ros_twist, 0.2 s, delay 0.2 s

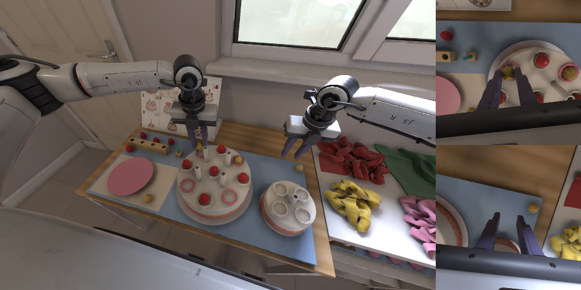R 532 -152 130, 12 1 -99, 6 -100 0, 36. L 471 176 156, 7 2 -100, 16 -99 -1, 28. Base. Camera 145 20 551, 64 17 -75, 26 -97 0

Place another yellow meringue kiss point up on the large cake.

right_twist: {linear: {x: 0.041, y: -0.121, z: -0.095}, angular: {x: 0.03, y: -0.03, z: 0.14}}
right_gripper: {position: 0.036}
left_twist: {linear: {x: -0.002, y: -0.002, z: -0.015}, angular: {x: 0.00, y: 0.00, z: 0.00}}
left_gripper: {position: 0.025}
cmd_vel: {linear: {x: 0.000, y: 0.000}, angular: {z: 0.00}}
